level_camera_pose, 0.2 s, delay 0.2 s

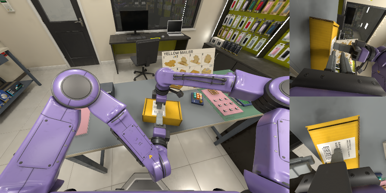R 85 449 353, 0 100 0, 14 0 99, 0. L 74 429 267, 15 14 98, 2 -99 14, 16. Base. Head 0 46. Camera 530, 0 72 70, 100 0 0
R521612338500600500514500599000 L519607317515514598502401514016 B500500500 E500500

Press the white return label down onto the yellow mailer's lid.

R520611329500600500515500599000
